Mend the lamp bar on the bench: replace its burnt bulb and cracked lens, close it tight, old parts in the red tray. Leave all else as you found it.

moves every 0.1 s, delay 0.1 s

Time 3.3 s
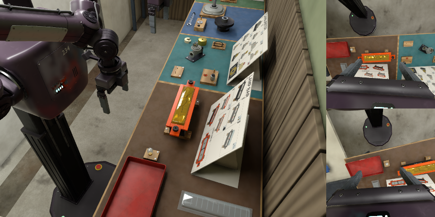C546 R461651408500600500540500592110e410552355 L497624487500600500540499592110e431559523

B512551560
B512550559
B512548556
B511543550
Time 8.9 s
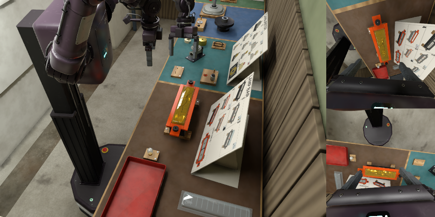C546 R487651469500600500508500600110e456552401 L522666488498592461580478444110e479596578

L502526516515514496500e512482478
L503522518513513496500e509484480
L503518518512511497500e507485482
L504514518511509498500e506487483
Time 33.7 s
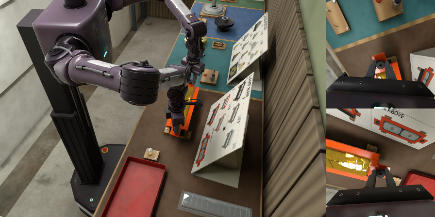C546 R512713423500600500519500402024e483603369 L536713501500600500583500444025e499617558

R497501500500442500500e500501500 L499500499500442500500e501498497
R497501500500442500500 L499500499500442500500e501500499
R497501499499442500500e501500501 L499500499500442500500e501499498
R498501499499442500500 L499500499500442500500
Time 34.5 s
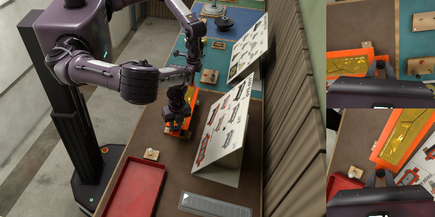C546 R512713423500600500592500540024e483602369 L536713501500600500536500593025e499618558

R499501499500485500500 L500500499500485500500
hold
hold
R499501499500500500510 L500500499500501499510
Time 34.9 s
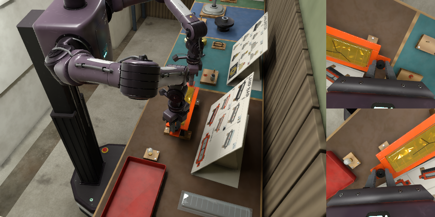C546 R512713423500600500573500569024e483600370 L535713501500600500502500600025e499619559

R499501499500500500508 L500500499500501499508
hold
hold
hold
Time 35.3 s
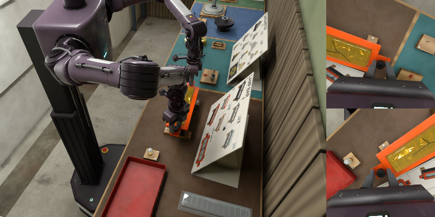C546 R512713423500600500573500569034e483600370 L536713501500600500503500600026e499619559

hold
R499500501500502500500 L498501500500502500500
R499500501500520500500 L498501500500520500500
R499501500500543500500 L499501500500544500500e502490496
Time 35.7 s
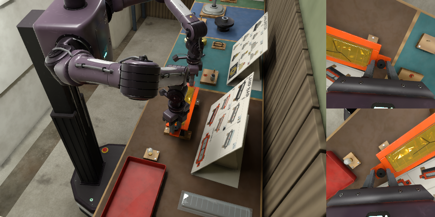C546 R512713423500600500573500568032e483600370 L536713500500600500504500600033e499619559

R499501499500555500500 L499500500500555500500
R499501500500558500500 L499500500500558500500
R499501500500559500500 L498501501500558500500e501489496
R499500500500558500500 L499501501500558500500
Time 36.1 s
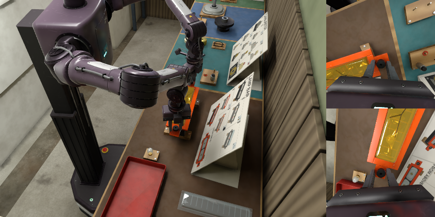C546 R512713423500600500600500498032e482605367 L536713500500600500572500569033e499615557

R499500500500557500500e499508497 L499500500500558500500
R499500500500558500500 L499500500500558500500
R499501500500558500500 L499501500500558500500e502486492
R499501500500558500500 L499500500500558500500
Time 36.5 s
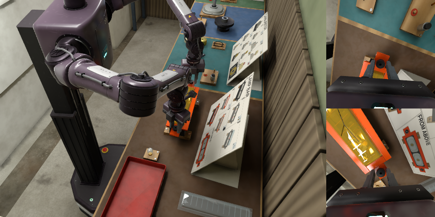C546 R512713423500600500561500421032e481610365 L536713501500600500599500486033e500610555

R499500500500558500500 L499500500500558500500
R499501500499558500500 L499501500499558500500e500495498
R499501501499558500500 L499500500499557500500
R499501501500558500500e499508498 L499501501500557499500e500499499
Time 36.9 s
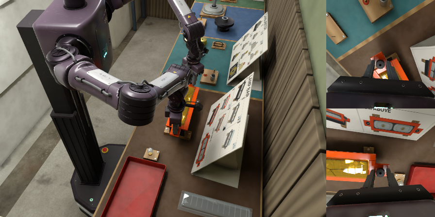C546 R512713423500600500476500403032e481615363 L536713500500600500551500414033e500605553

R499501499500558500500 L499501500500558499500e500501500
R499500500500558500500e500501500 L499500500500558500500e500501501
R499500500500558500500e501498501 L499500500500558500500e500501501
R499500501500558500500 L499501501500558500500e501501498
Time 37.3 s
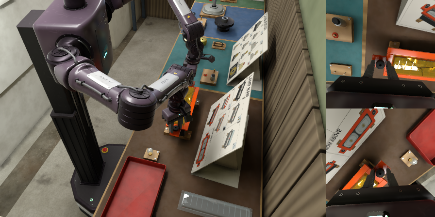C546 R512713423500600500409500458032e480617363 L536713500500600500465500406033e500604553

R499501500500558500500e501500501 L499501500500558500500e500501501
R499501500500558500500e501498501 L500500499500558500500e500502501
R499501500500558500500 L499500500500558500500e500500500
R499500500500558500500e501499501 L499500500500558500500e500499500
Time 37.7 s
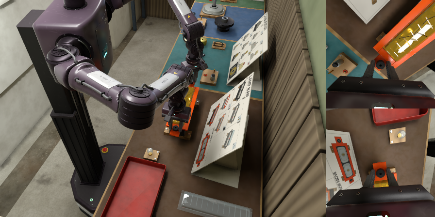C546 R512713423500600500411500545032e480617363 L536713500500600500405500468033e500605553

R499500500500558500500e501497501 L499501500500558500500e501500498
R499501501500556500500 L499501500500556500500
R499501500500538500500 L499501500500538500500
R499500499500515500500 L499500500500515500500
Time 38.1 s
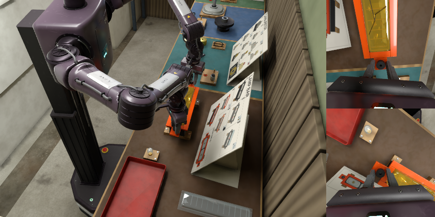C546 R512713423500600500478500598032e480618363 L536713500500600500415500553033e500604552

hold
hold
R499501501500499500486 L499501501500499500486
hold
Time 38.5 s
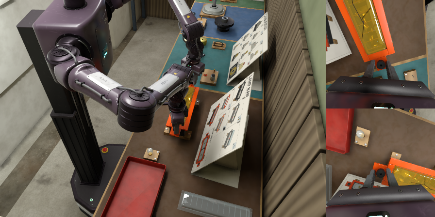C546 R512713423500600500491500600032e480619362 L536713500500600500423500564033e500603552

L499500500500500500500
hold
hold
hold
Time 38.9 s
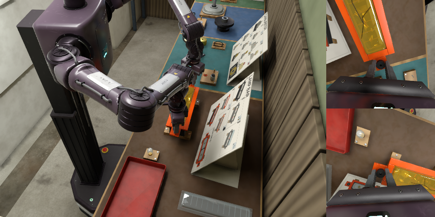C546 R512713423500600500490500600025e480619362 L536713501500600500423500564025e500603552

R499500500500499499500 L499500500500498500493
R499500500500480499493 L499500499500480500504
R499500500500456500504e502492503 L499500499500457500500
R499500500500445500500 L499500499500445500500
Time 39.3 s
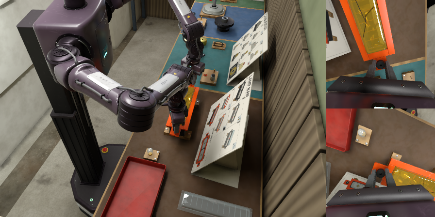C546 R512713423500600500486500599025e480619362 L536713501500600500420500560025e500604552

R499500501500442500500e503488504 L499500499500442500500
R499500501500442500500 L499500499500442500500
R499500501500442500500 L499500499500442500500
R499500501500442500500e503490506 L499500499500441500500
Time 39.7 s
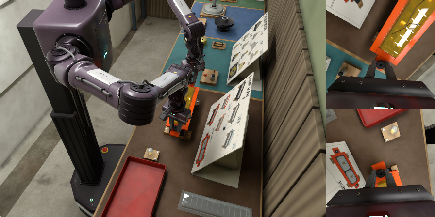C546 R512713423500600500411500546025e481614364 L536713501500600500405500470025e500609555

R498500501500442500500 L499500499500441500500e499509504
R498500501500442500500 L499500499500442500500
R498500501500442500500 L499500499500442500500
R498500501500442500500e502488506 L499500499500442500500e501509502
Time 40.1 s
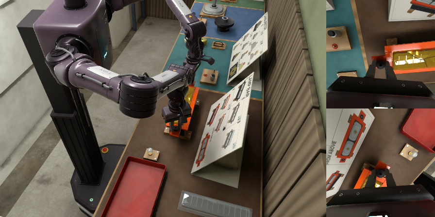C546 R512713423500600500409500459025e482609365 L536713501500600500464500407025e499614557

R498500501500441500500 L499500499500442500500e500501500
R498500501500441500500e502489506 L499500499500441500500
R497500501500442500500 L499500499501442500500e502499498
R497500501500442500500e502491505 L499500499501442500500
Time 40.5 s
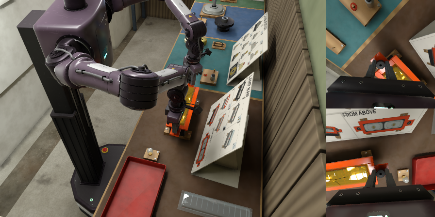C546 R512713423500600500475500403025e482605368 L536713501500600500551500414025e499617558

R497500500500442500500e500498502 L499500499500442500500e501500498
R497500500500442500500e500502501 L499500499500442500500e500498498
R497500500500442500500e500501500 L499500499500442500500e501500498
R498500500500442500500e500502500 L499500499500442500500e501500498
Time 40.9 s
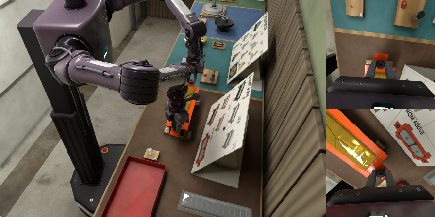C546 R512713423500600500560500420025e483602369 L536713501500600500599500485025e499616558

R498500500500442500500e500501500 L499500499500442500500
R498500499500442500500e500500500 L499500499500442500500e501500498
R498500499499442500500e501500501 L499500499500442500500
R498500499500442500500e501501502 L499500499500442500500e501498498
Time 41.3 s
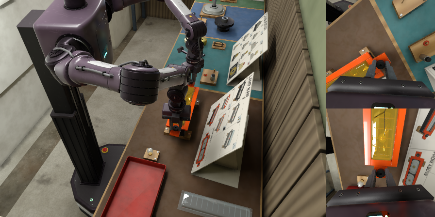C546 R512713423500600500600500497025e483602369 L536713501500600500573500568025e499617558

R498500499500443500500e501490506 L499500499500443500500
R499500499500462500500 L499500499500462500500
R499500500500486500500 L499500499500486500500
L499500499500497500500
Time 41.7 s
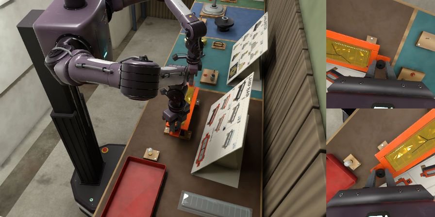C546 R512713423500600500574500567025e483600370 L536713501500600500505500600025e499618558

hold
R499500500500500500510 L499500499500500500510
R499500500500500500507 L499500499500501500507
hold
hold
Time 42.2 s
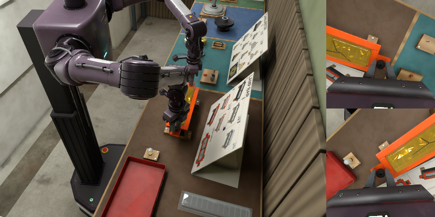C546 R512713423500600500573500569025e483600370 L536713501500600500503500600025e499618558

L499500500500500500500
hold
R499501500500501500500 L499501501500502500500
R499501500500519500500 L499501500500519500500e501495498
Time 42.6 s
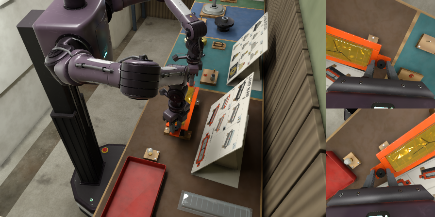C546 R512713423500600500573500569032e483600370 L536712500500600500503500600032e499618558

R499501499500542500500 L499501500500542500500
R498500499500553500500 L499500500500553500500e502488495
R499500500500555499500 L499500500500555500500
R499501500500556500500 L499501500500555500500
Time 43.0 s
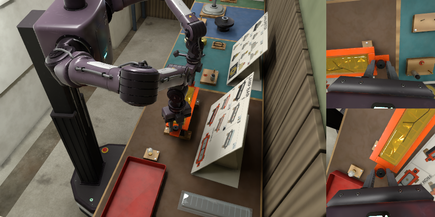C546 R512713423500600500597500522032e482603368 L536712501500600500553500585032e499614557

R499501500500556500500 L499501500500556500500e501488496
R499501500499555500500 L499500500500556500500
R499501500500555500500e500509498 L499500500500555500500
R500500500500556500500 L499500500500555500500
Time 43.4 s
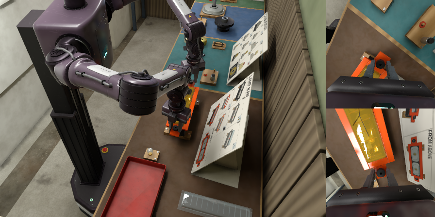C546 R511713423500600500581500441032e482609366 L536713501500600500599500515032e500609555

R499500500500556500500 L498500500500556500500e501486492
R499501500500555499500 L499501500499556500500e500491496
R499501500500555500500 L499500500499555500500
R499501501500556500500 L499500500500555499500e500501500
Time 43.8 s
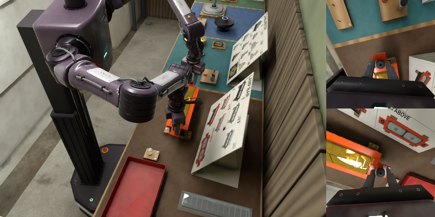C546 R512713423500600500508500400032e481613364 L536713500500600500576500435032e500604553

R499501500500556500500e499506498 L499500500500556499500
R498500500500555500500 L499501501500556500500e500501501
R499500500500555500500 L500500500500555500500
R499501500500556500500e501500501 L499501500500555500500e500502501
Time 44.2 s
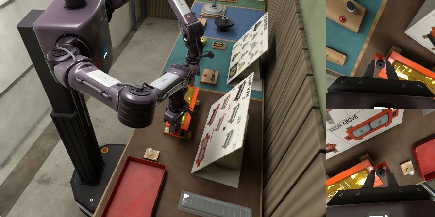C546 R512713423500600500430500429032e480617363 L536712500500600500500500400032e500604553

R499501500500556500500 L499500500500556500500e500504502
R499500501500555500500 L499501501500556500500e500502501
R499501500500554500500e501498502 L499501500499554500500e500500500
R499501500500537500500 L499501499500536500500
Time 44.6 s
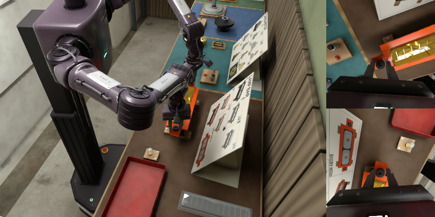C546 R512713423500600500400500507032e480618362 L536712501500600500424500434032e500604553

R499500500500514500500 L499500500500514500500
hold
hold
R499501500500499500487 L499501500500499500487
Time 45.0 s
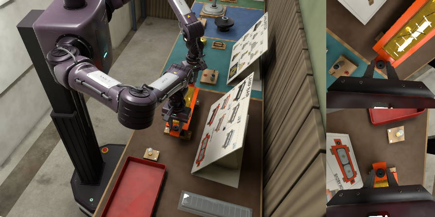C546 R512713423500600500408500539032e480617363 L536712500500600500407500463032e500604553

hold
R499500500500500500500
hold
R498500501
